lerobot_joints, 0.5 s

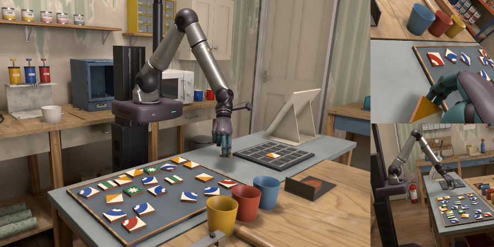R joints -10 40 7 109 -78 41 134, 546 28 922, 6 -1 -100, 61 -79 5, 43, tips 15 18 124, 24 75 125, 7 75 125, -10 42 57, -22 42 51. Torso joints 738. Base. Camera 1239 -850 1311, -71 66 -24, 68 73 3
{"j1.pos": -9.9, "j2.pos": 40.0, "j3.pos": 7.1, "j4.pos": 109.0, "j5.pos": -77.7, "j6.pos": 40.6, "j7.pos": 134.4, "grip.pos": 44, "thumb_x.pos": 14.8, "thumb_y.pos": 17.8, "thumb_z.pos": 124.3, "index_x.pos": 23.8, "index_y.pos": 75.2, "index_z.pos": 125.1, "middle_x.pos": 6.5, "middle_y.pos": 75.3, "middle_z.pos": 125.3, "ring_x.pos": -10.1, "ring_y.pos": 42.0, "ring_z.pos": 56.5, "little_x.pos": -21.8, "little_y.pos": 41.8, "little_z.pos": 51.0, "t1.pos": 738.4, "forward.pos": 0.0, "left.pos": 0.0, "turn_left.pos": 0.0}

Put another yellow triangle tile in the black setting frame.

{"j1.pos": -21.6, "j2.pos": 43.3, "j3.pos": 11.1, "j4.pos": 104.7, "j5.pos": -96.3, "j6.pos": 33.2, "j7.pos": 135.1, "grip.pos": 29, "thumb_x.pos": 15.6, "thumb_y.pos": 29.0, "thumb_z.pos": 122.5, "index_x.pos": 23.3, "index_y.pos": 69.5, "index_z.pos": 124.2, "middle_x.pos": 6.3, "middle_y.pos": 69.4, "middle_z.pos": 124.1, "ring_x.pos": -10.5, "ring_y.pos": 42.3, "ring_z.pos": 56.4, "little_x.pos": -21.4, "little_y.pos": 41.9, "little_z.pos": 50.5, "t1.pos": 738.1, "forward.pos": 0.0, "left.pos": 0.0, "turn_left.pos": 0.0}
